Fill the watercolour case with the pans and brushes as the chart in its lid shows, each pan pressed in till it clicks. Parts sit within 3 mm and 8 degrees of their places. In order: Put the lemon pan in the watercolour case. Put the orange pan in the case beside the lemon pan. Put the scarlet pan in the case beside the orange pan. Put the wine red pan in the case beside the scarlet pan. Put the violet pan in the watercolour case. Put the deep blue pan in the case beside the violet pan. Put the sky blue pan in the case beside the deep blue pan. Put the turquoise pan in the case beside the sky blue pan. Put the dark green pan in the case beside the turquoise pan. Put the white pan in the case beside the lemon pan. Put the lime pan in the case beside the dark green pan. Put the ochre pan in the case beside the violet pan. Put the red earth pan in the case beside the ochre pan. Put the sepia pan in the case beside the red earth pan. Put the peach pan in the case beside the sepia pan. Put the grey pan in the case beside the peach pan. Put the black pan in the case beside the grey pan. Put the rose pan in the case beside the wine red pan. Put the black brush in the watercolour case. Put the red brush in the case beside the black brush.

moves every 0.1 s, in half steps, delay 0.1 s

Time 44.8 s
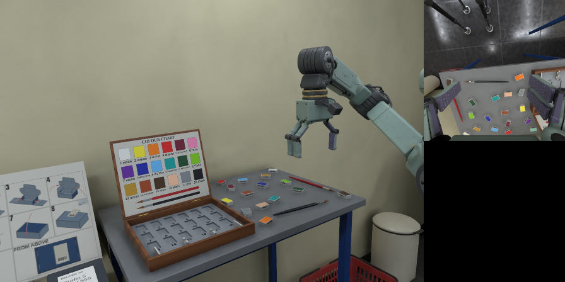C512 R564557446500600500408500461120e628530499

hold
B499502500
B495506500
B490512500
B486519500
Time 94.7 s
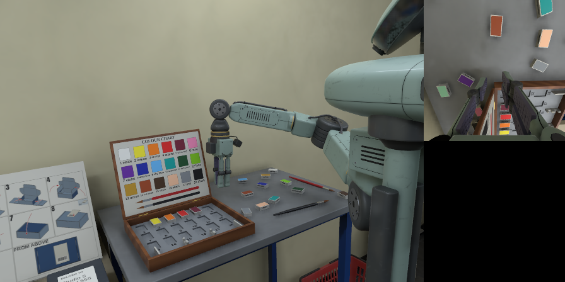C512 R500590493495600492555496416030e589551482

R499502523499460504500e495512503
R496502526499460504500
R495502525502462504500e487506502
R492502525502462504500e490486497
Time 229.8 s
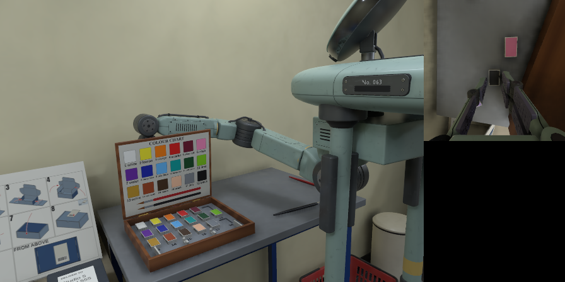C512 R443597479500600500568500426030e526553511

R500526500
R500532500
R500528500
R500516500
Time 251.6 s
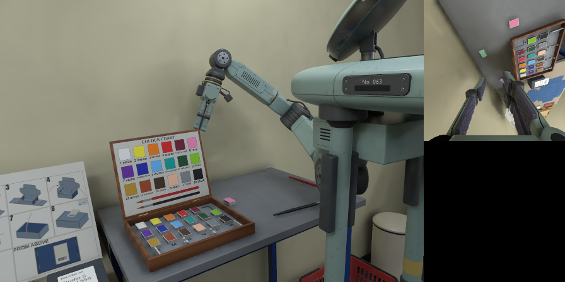C512 R486546512466593483513486402034e578545529

R531550482493534484500
R529548478495534485500
R529550475496534483500
R528548474496534483500
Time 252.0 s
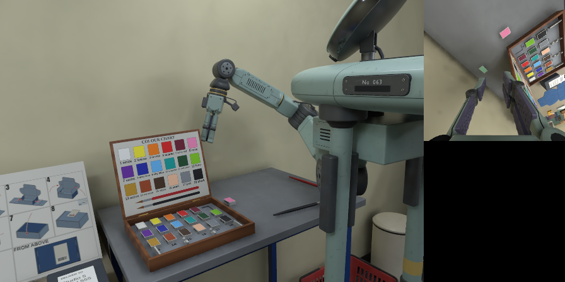C512 R492557508474596487485483403034e585545529

R525548474497534485500e522490495
R522550474497534485500e521488494
R521548476499534486500e518488494
R521548476499536486500e515488495
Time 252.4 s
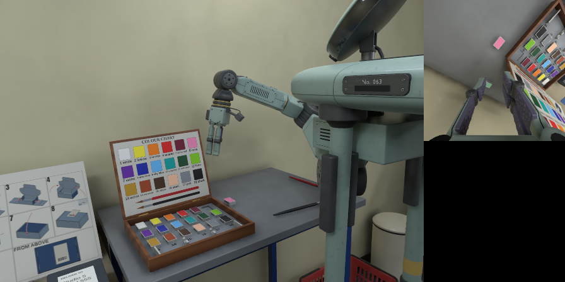C512 R498569502483598492456485411034e590543528

R521548476500536487500e514484493
R521546476500536487500e509484492
R521546478500536487500e509484492
R521548478500536487500e505488494
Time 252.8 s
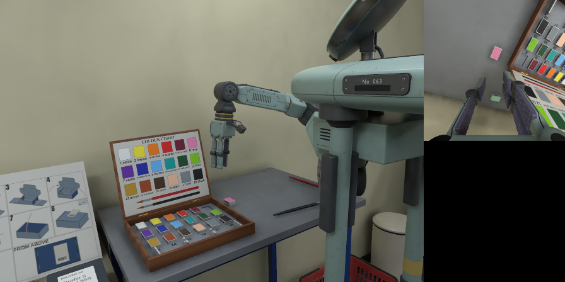C512 R502578498490599495435490424034e592539526

R521550476502536488500e493510505
R516552472503534490500e485516508
R509556468503530490500
R506554465502524491500
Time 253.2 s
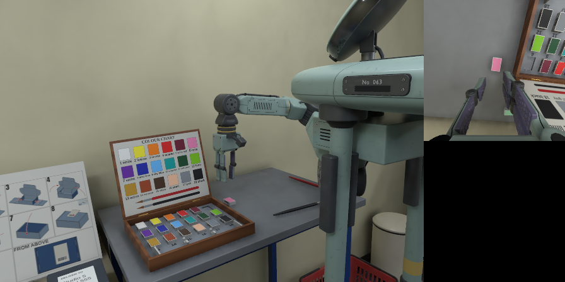C512 R506591491498600499416498446034e589540527

R501538477
R501524493500504500500
R500514500
R499508502
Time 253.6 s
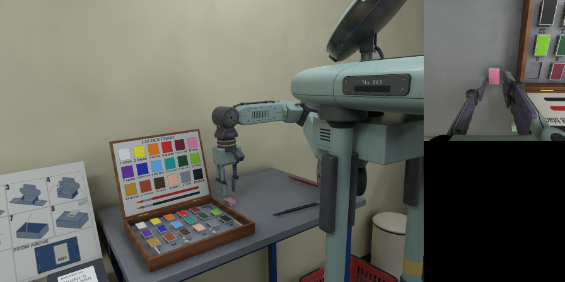C512 R506597488500600500413500451034e588541527

hold
R500500500
hold
hold
R500514500500500500503
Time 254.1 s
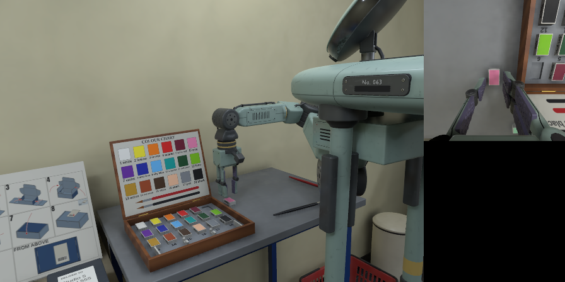C512 R506597488500600500413500451034e588541527

R501528498
R501530498
R501526498
R500514500
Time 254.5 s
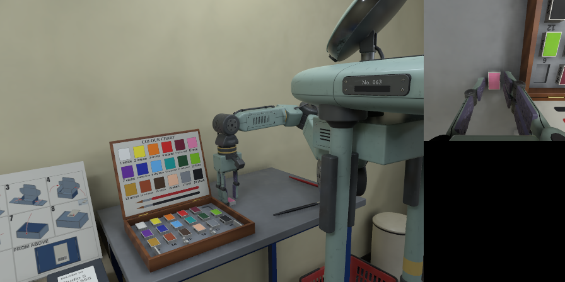C512 R506603488500600500413500451037e588544528

R500506500
hold
hold
R500500500500500500478
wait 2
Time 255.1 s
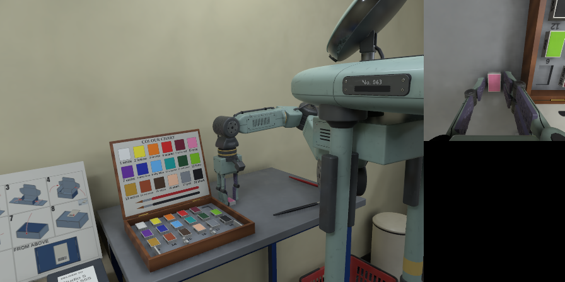C512 R506604488500600500413500451034e587544528

hold
hold
hold
hold
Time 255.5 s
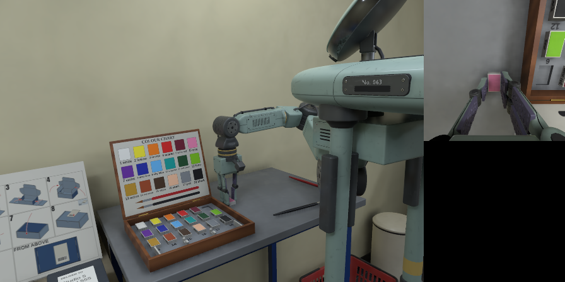C512 R506604488500600500413500451024e587544528

hold
R500498500
R500488500
R500476500
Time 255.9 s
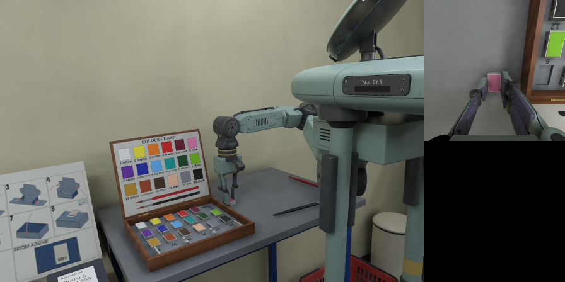C512 R506603488500600500413500451024e588544528

R497452497e499476492
R491434492e488470490
R470444474e450496500
R445466456e415502501
